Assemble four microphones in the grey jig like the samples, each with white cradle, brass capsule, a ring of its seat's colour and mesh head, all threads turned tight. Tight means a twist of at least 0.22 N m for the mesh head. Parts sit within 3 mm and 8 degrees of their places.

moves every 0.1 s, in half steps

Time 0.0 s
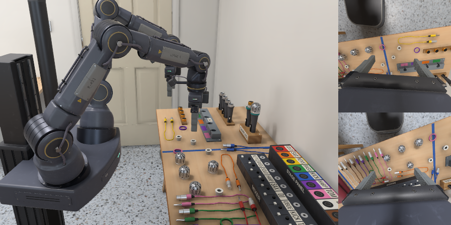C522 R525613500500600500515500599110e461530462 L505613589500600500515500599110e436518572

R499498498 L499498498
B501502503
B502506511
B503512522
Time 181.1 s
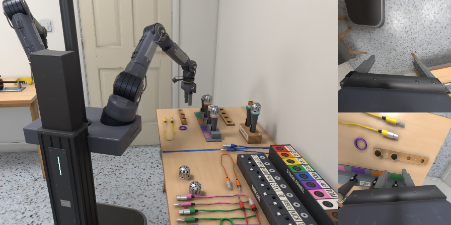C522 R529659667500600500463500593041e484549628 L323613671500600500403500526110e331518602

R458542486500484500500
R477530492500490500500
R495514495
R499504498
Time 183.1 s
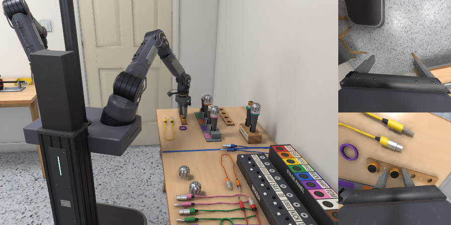C522 R523677665500600500455500589041e485558633 L323613671500600500403500526110e331519602

hold
hold
hold
hold
R500484498
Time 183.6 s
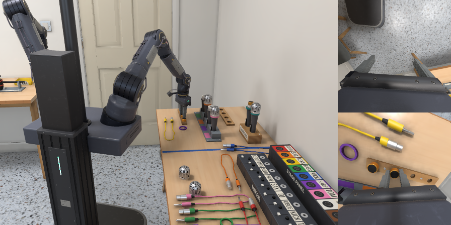C522 R523677665500600500455500589025e485558633 L323613671500600500403500526110e331519602

R500468498
R504440499
R510420500
R525406506
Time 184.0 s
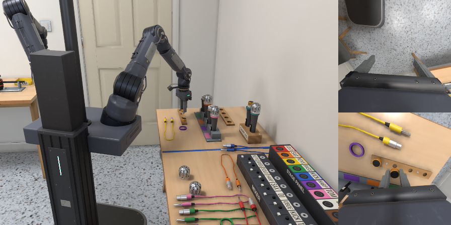C522 R524666665500600500455500589025e483551629 L323613671500600500403500526110e331519602

R538408511
R556416516
R568426518
R579434521
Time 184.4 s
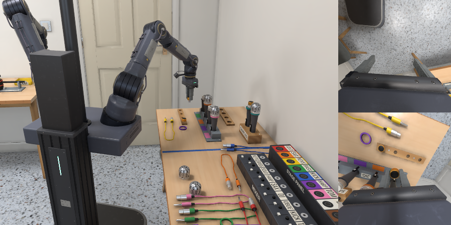C522 R535648668500600500455500589025e485547625 L323613671500600500403500526110e331519602

R583440524
R583446524
R577454521
R556476514
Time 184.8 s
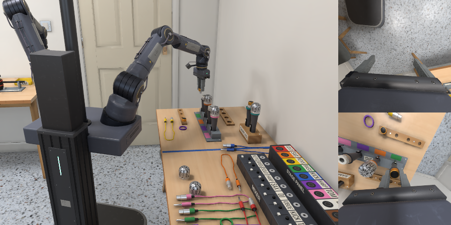C522 R552637673500600500455500589025e495553625 L323613671500600500403500526110e331519602

R533496508
R513504505
R504500501
hold
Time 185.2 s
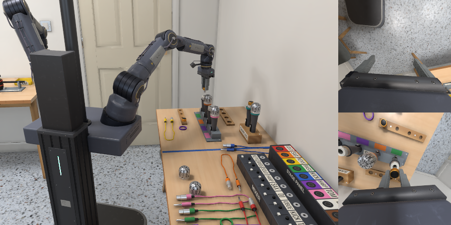C522 R556637675500600500455500589025e498557626 L323613671500600500403500526110e331519602

hold
hold
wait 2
R498512500
R498524500
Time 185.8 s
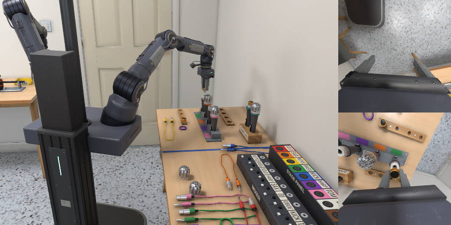C522 R556639675500600500455500589025e498558626 L323612671500600500403500526110e331519602

R498534500
R500536498
R500532498e502520511
R499522498e500514510
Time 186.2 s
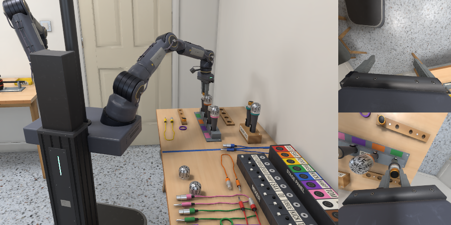C522 R556646675500600500455500590025e499561627 L323613671500600500403500526110e331519602

Re499508506
R499502498
hold
hold
R500500498500498500516
